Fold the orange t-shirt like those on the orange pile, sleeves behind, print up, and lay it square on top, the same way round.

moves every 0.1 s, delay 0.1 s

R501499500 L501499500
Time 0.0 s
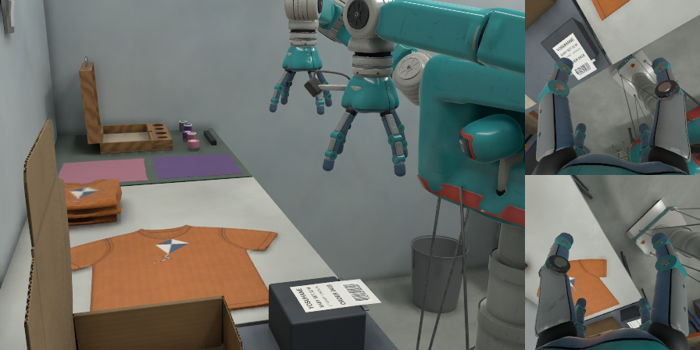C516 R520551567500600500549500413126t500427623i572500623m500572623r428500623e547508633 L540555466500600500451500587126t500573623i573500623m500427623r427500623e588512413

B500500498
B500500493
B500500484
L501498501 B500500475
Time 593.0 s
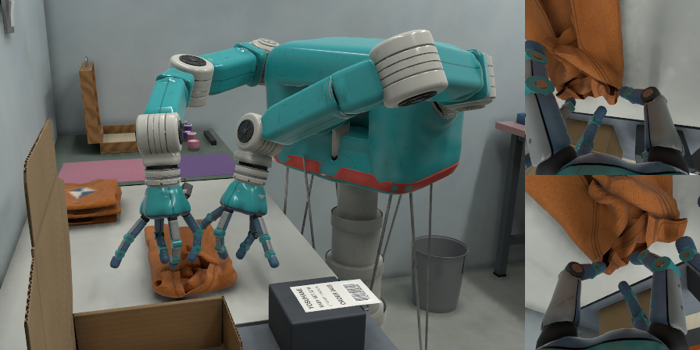C516 R457602476505598481545480413030t500478623i540500623m500522623r410500613e460537557 L486604486477595477561533572030t500522623i596500608m500479623r407500611e552521462

hold
R500501500 L500500500
R500503500 L500501500
R501505500 L499503499
R501505500 L499504499
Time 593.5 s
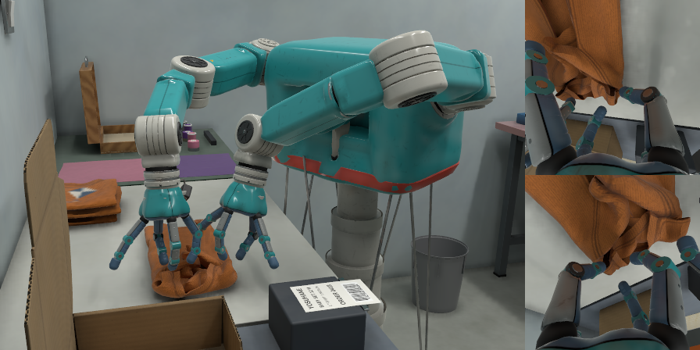C516 R457603475505598481545480413030t500478623i540500623m500522623r410500613e461538557 L486604486477595477561532573030t500522623i596500608m500479623r407500611e551521462

R500506500 L499504499
R500507500 L499504499
R500507499 L499504500
R500506499 L499504500
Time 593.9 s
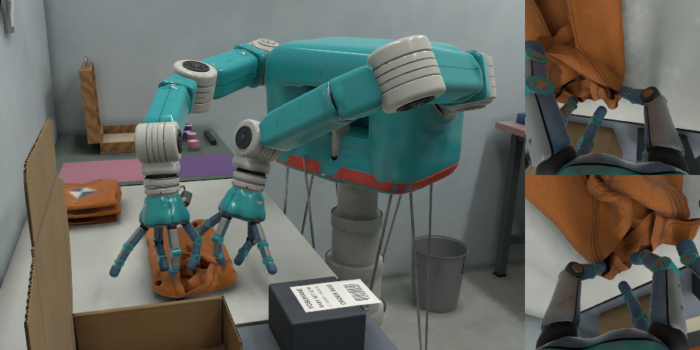C516 R456606475505598481545480413030t500478623i540500623m500522623r410500613e462540556 L485607486477595477561532573030t500522623i596500608m500479623r407500611e551523462

R500505500 L499503499
R500504500 L499502499
hold
L501499501
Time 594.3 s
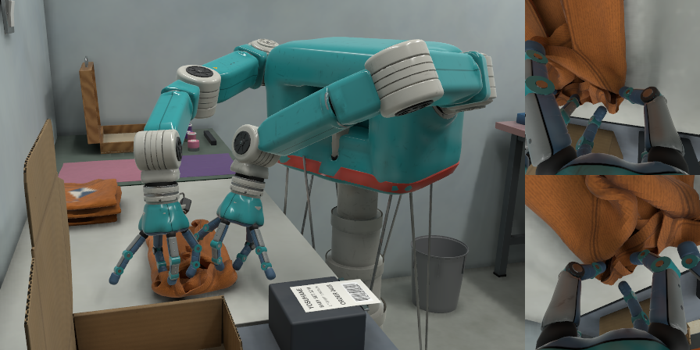C516 R456609475505598481545480413030t500478623i540500623m500522623r410500613e464542555 L484609485477595477561532573030t500522623i596500608m500479623r407500611e550524462

hold
hold
Rt500508500m500493501
Rt500515498m500491499
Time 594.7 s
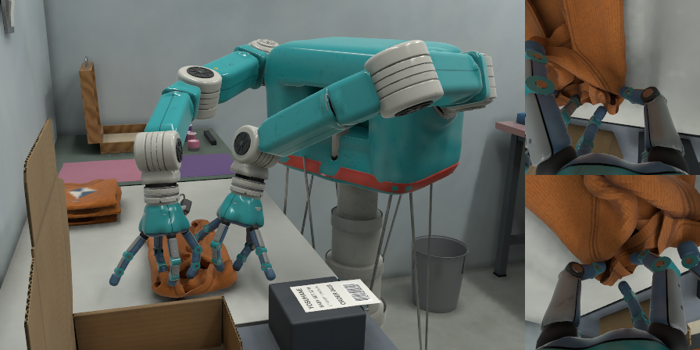C516 R456609475505598481545481413030t500478623i540500623m500522623r410500613e465543555 L484609485477595477561532573030t500522623i596500608m500479623r407500611e550524462

Rt500515498m500490499
Rt500516495m500489496
Rm500489496
Rm500489495
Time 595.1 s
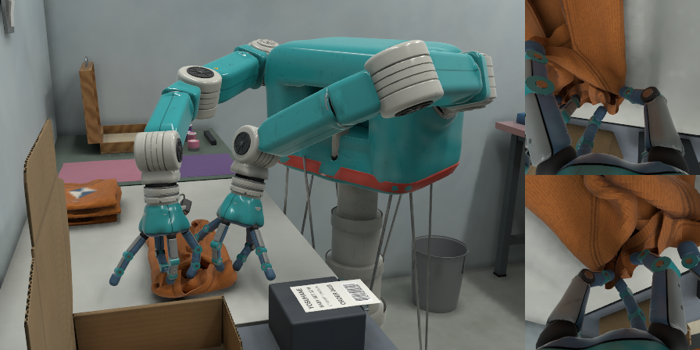C516 R456609475505598481545481413002t500496621i540500623m500511622r410500613e465543555 L484609485477595477561532573030t500522623i596500608m500479623r407500611e550524462

Rm500489496
Rm500489495
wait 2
Lt500491500m500507501r498500498
Lt500486498m500509499
Lt500485498m500510499
Lt500485495m500511496
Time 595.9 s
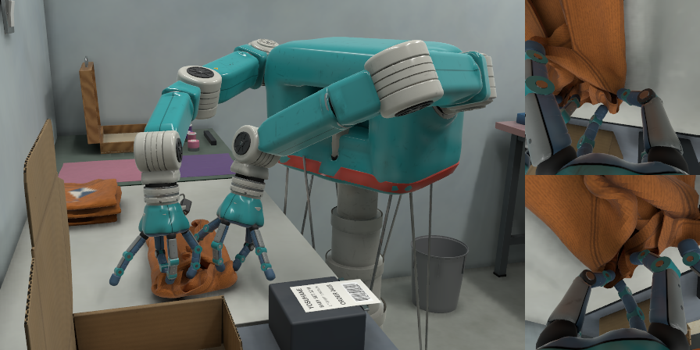C516 R456609475505598481545481413001t500496622i540500623m500510622r410500613e465543555 L484609485477595477561532573019t500515623i596500608m500483624r407500612e550524462

Lm500511496
Lm500511495
Lm500511496
Lt500495498
hold
Lm500510495
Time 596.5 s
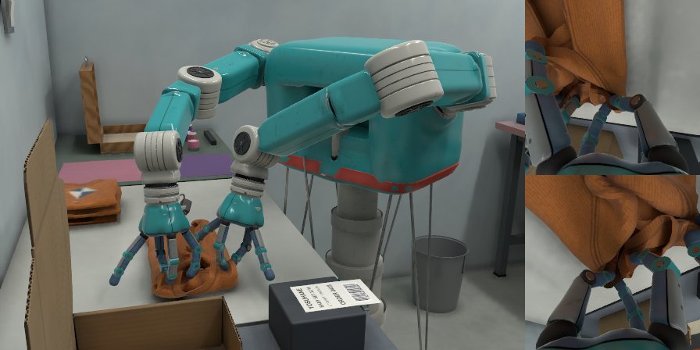C516 R456609475505598481545481413001t500496622i540500623m500510622r410500613e465543555 L484609485477595477561532573001t500505621i596500608m500491622r408500612e550524462

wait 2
R500495502 L500495501
R499491502499501500500 L501492502
R498487503 L501489503
R498486504499502500500e488487506 L501488503501499500500
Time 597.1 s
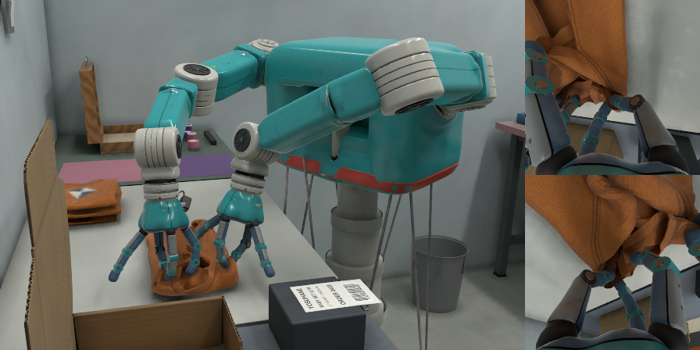C516 R456607475505598480544480413001t500496622i540500623m500510622r410500613e463541556 L484607486477595477561532572001t500505622i596500608m500491623r408500612e550523462

R498485505498502500500e485486507 L501487503
R497485506e486486508 L501487505500499501500
R497485507498501499500 L500486507500499501500
R497484508498502499500 L500485507501499501500
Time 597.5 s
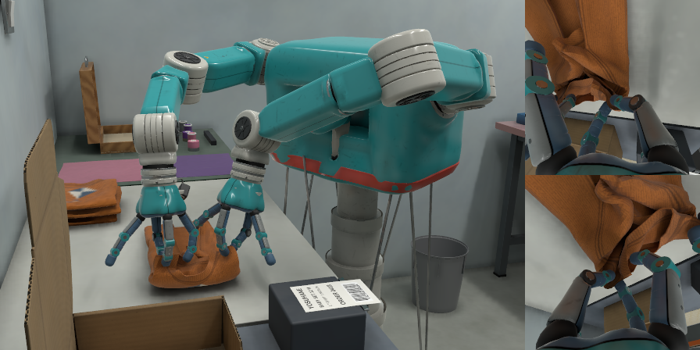C516 R454601477504597478543478412001t500496622i540500623m500510622r410500613e457535559 L485602487477595477559532574001t500505622i596500608m500491623r408500612e551520462

R496484509498502500500 L500485507
R495485510498502500500 L500486509501500500500
R495486512498502499500 L499487510501500500500
R495486513497502499500 L499487511501500500500
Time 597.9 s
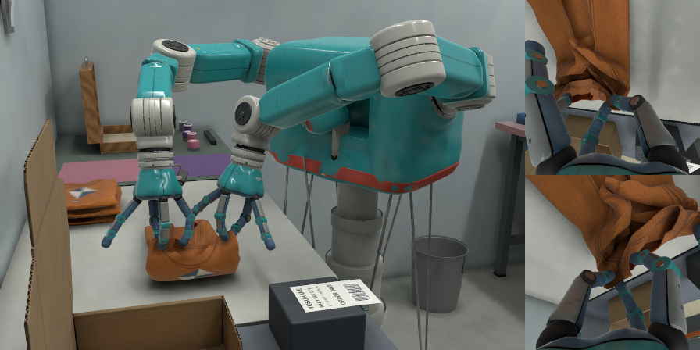C516 R452595481504597474540475412001t500496622i540500623m500510622r410500613e450530565 L484596491476595479559532574001t500505622i596500608m500491623r408500612e551517463

R495487515497502500500 L499487513501500500500
R495488516498502500500 L498488514501500500500e495492506
R495489516498502499500 L498489514502500500500e495493506
R495490516497502499500 L498490513
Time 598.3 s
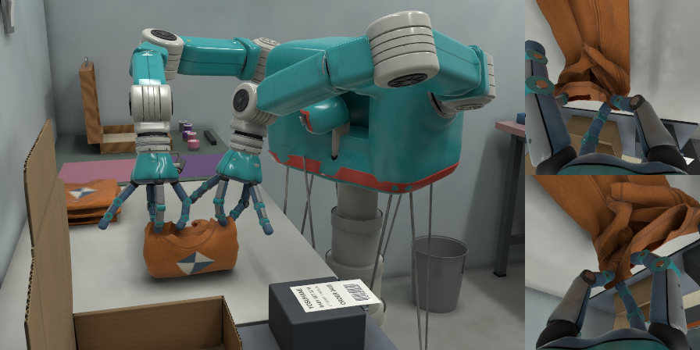C516 R450590487504595470537471412001t500496622i540500623m500510622r410500613e442524572 L483592496476595480559530575001t500505622i596500608m500491623r408500612e550514465

R496492515497502499500 L498491513501500500500
R496493515 L498493512
R497493513499501500500 L498494511501500500500
R498494511498501500500 L498494509
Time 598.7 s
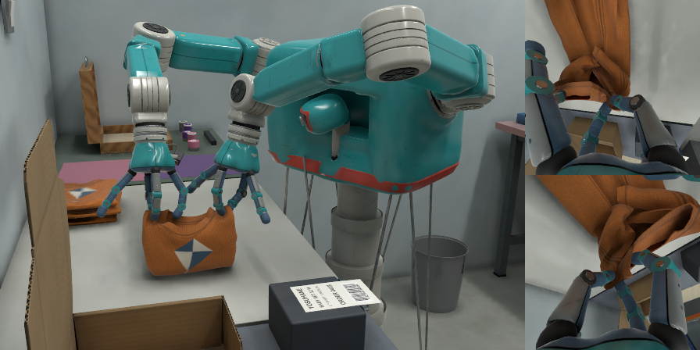C516 R448587493504594467534468412001t500496622i540500623m500510622r410500613e437521580 L482589501477595482559529575001t500505622i596500608m500491623r408500612e548512467

R499497507499501500500 L500495506
hold
hold
hold
